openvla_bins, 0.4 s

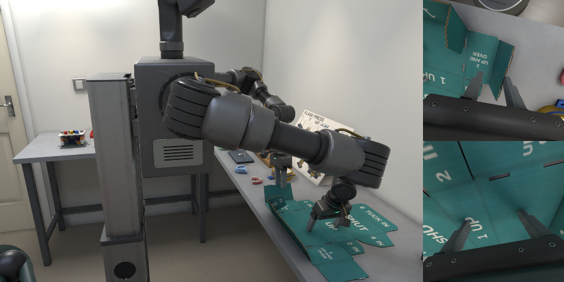R 392 299 1022, -8 79 61, -97 7 -22, 96. L 286 174 1204, 4 99 15, -23 -14 96, 41. Base. Camera 624, 0 -95 -32

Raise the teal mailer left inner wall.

129 129 127 128 128 128 223 138 123 112 128 128 128 91 128 128 128
